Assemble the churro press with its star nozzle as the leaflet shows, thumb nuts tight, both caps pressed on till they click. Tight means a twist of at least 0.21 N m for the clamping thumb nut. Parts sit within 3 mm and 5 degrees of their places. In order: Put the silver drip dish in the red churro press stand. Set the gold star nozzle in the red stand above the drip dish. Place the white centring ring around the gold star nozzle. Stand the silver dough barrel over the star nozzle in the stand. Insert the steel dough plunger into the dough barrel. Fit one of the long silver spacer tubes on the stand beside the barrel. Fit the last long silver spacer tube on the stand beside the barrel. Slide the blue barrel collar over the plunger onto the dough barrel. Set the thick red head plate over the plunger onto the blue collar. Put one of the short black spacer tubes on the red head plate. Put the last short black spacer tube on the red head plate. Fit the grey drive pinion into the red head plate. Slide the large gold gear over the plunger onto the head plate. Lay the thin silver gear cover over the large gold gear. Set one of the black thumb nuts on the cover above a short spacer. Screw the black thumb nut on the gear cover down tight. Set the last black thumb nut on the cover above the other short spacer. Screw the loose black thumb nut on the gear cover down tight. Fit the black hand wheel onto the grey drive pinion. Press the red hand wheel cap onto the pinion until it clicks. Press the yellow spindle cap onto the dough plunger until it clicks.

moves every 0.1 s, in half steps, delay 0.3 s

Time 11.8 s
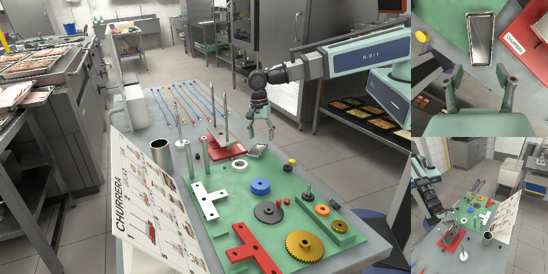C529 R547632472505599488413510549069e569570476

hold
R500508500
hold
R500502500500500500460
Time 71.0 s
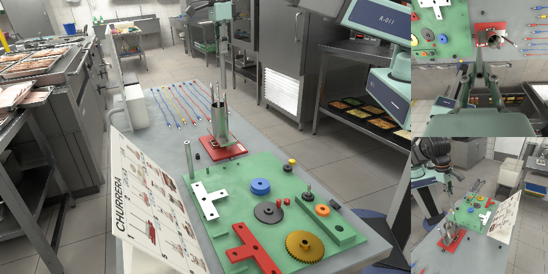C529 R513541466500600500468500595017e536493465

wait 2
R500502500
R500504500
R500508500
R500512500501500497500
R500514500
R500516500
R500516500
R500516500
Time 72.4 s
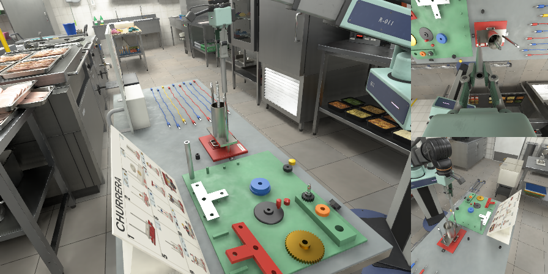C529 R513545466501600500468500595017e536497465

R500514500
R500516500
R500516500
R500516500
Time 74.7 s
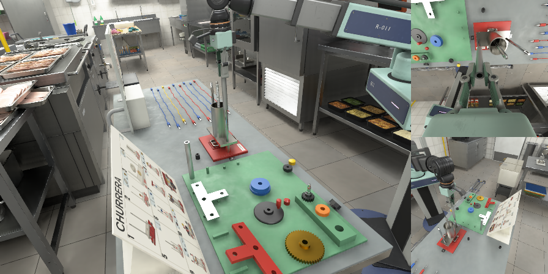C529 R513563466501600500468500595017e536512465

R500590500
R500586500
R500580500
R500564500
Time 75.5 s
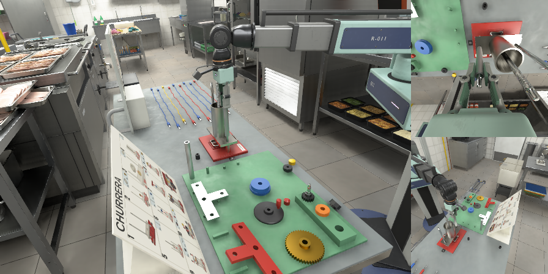C529 R513590466501600500468500595017e537535465

hold
hold
hold
R500502500500500500511
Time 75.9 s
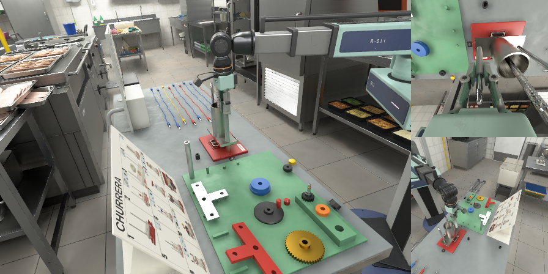C529 R513595466501600500468500595017e537540465

hold
hold
hold
hold
hold
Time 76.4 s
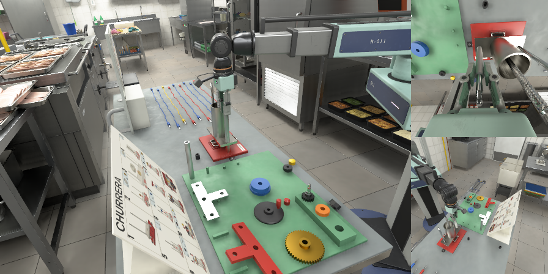C529 R513596466501600500468500595026e537540465

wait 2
R500486500
R500470500
R500438500
R497410499
R491386495
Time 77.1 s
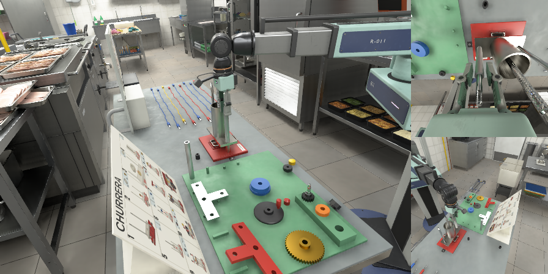C529 R513595466501600500468500595028e537540465

R482376488500500500508
R457396471
R429428452
R407478436500498500500
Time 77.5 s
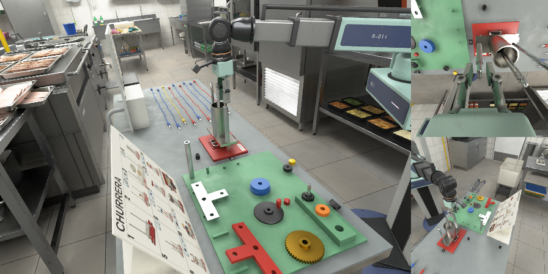C529 R512581466501600500468500595028e537530465

R395518428
R396548421
R400564417
R414576409
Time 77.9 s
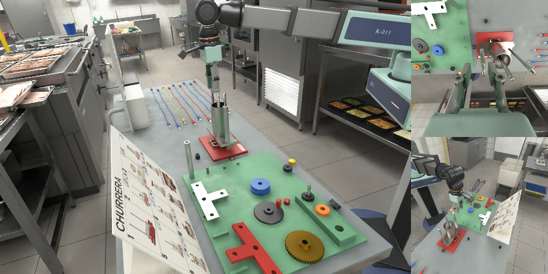C529 R501570458501600500468500595036e527518460

R428584405499498503500
R445584404
R459580411
R473564429
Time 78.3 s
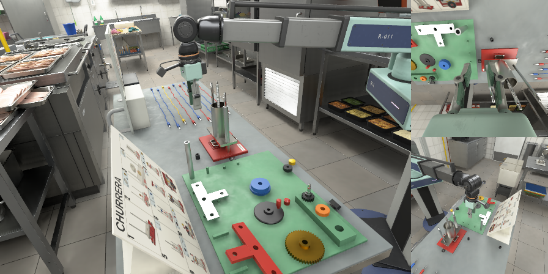C529 R486580445501600501468500595036e511525449

R484546448
R492526471
hold
hold
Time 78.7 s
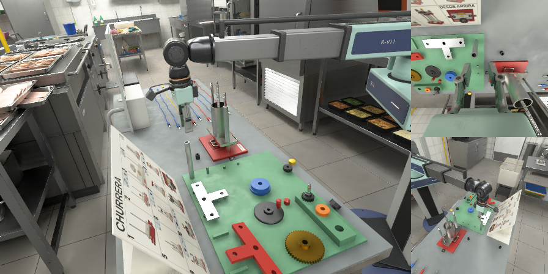C529 R479593432500600500467500594036e504536436

hold
hold
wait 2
R500508500
R499520498
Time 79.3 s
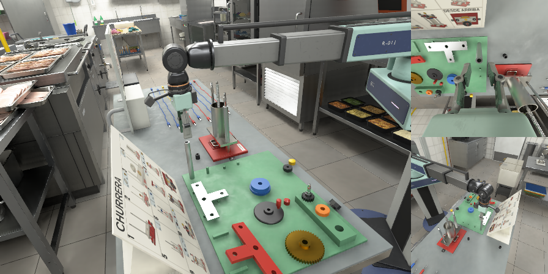C529 R478595429500600500467500594036e503539433

R499536498
R497548497
R499554498
R499554498
R500548500
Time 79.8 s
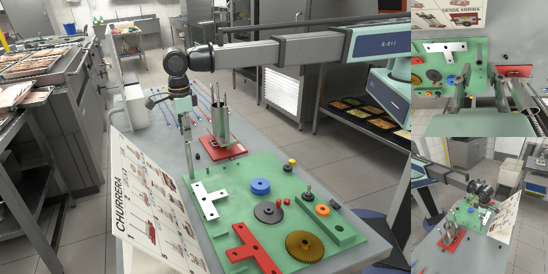C529 R478598429500600500467500594036e503541433

R500538500
R500524500
hold
R500504500
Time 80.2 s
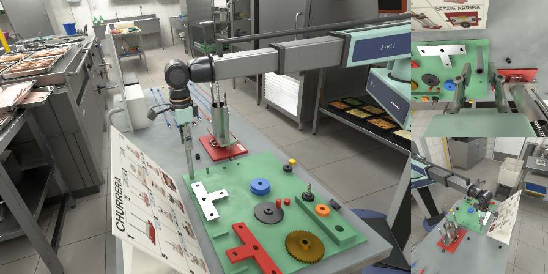C529 R478607429500600500467500594036e503548433

R500502500498500501464
hold
hold
hold
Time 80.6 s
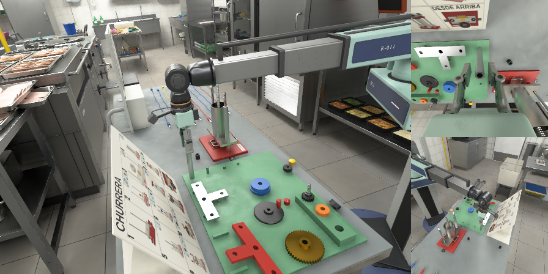C529 R478609429500600500467500594036e503551433

hold
hold
hold
hold
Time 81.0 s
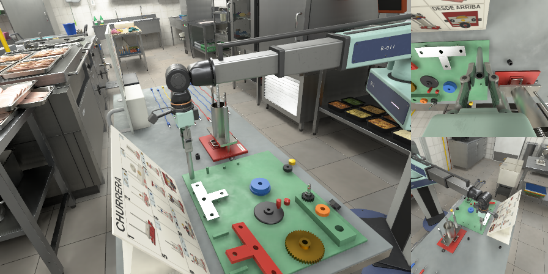C529 R478609429500600499467500594017e503551433

R500488500
R500476500
R500458500
R502444506
R508430529
R518420556
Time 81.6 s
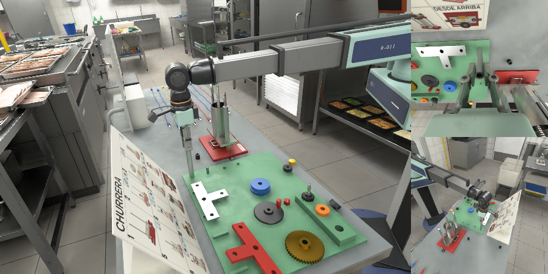C529 R478607429500600499467500594017e503550433

R527412582
R533408595
R533408601502502499500
R535408605
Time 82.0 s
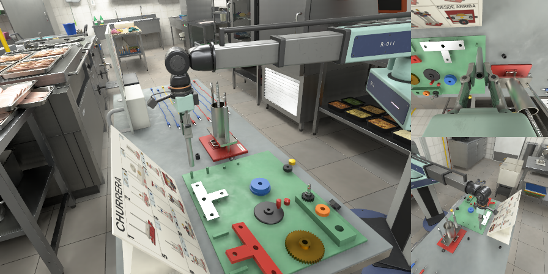C529 R479596434499600499467500594017e504541436

R535406605
R535406605
R535406605
R534406603
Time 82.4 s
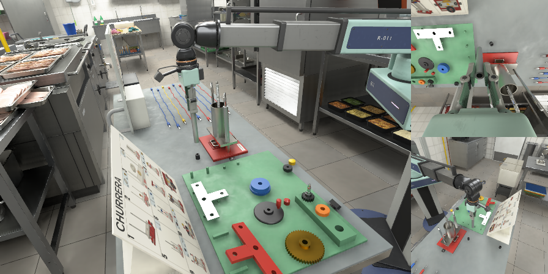C529 R485581450500600500467500595017e509529449

R532408604
R534408603
R534408603
R535408605
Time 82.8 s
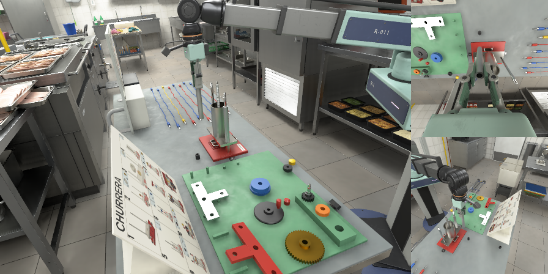C529 R490566466500600500467500595017e515516464

R535406605502502499500
R534408603
R529426592
R525448577
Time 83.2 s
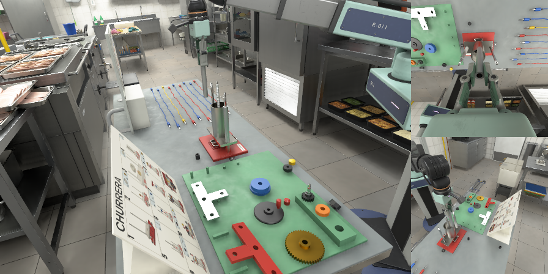C529 R496551483500600500467500595017e519503478

R515482550
R509506526
R504514509
R501512502
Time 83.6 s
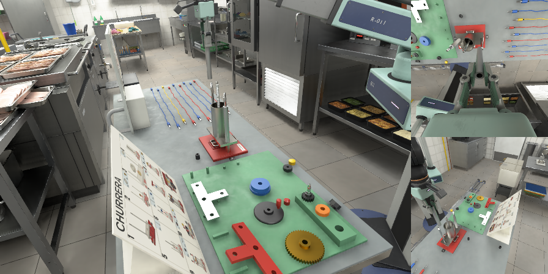C529 R501540497500600500468500595017e524492491

R500504500
hold
hold
hold
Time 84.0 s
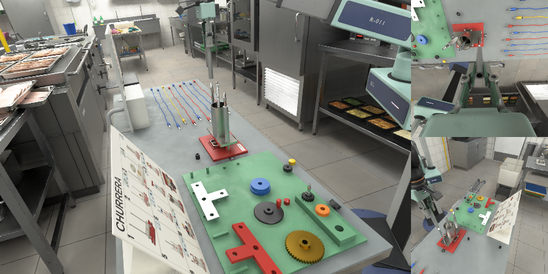C529 R501541499500600500468500595017e525492494

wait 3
R500502500
R500506500
R500510500499500498500
R500512500497500499500
R500514500
R500514500
R500514500
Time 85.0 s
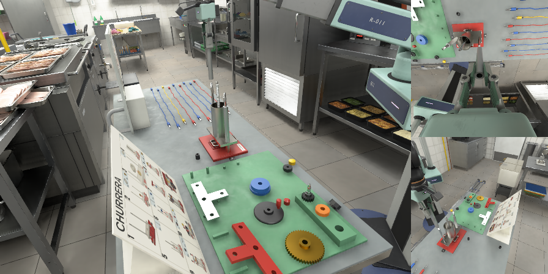C529 R501542499500600500468500595017e524493494

R500516500
R500516500
R500516500
R500516500
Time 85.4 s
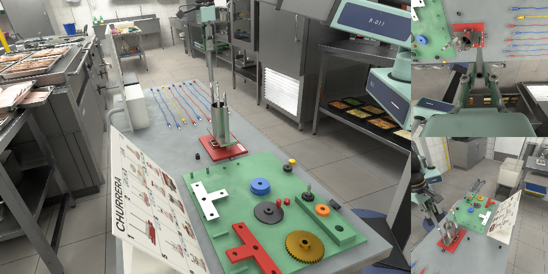C529 R501544499501600499468501595017e524495494

R500516500
R500516500
R500514500
R500514500
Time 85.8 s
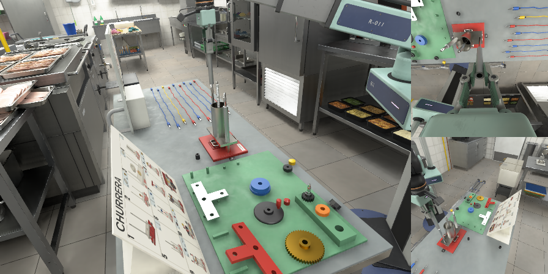C529 R501547499500600499468501595017e524498494

R500514500
R500516500
R500516500
R500514500
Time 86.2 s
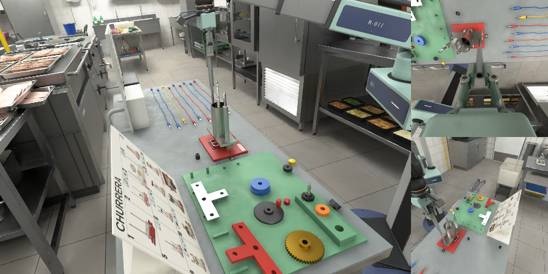C529 R501549499500600499468501595017e525500494

R500512500
hold
hold
hold
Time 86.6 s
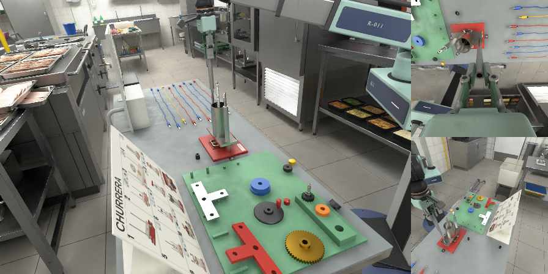C529 R501552499500600499468501595017e525502494

hold
R500512500
R500528500
R502552499
R502570499
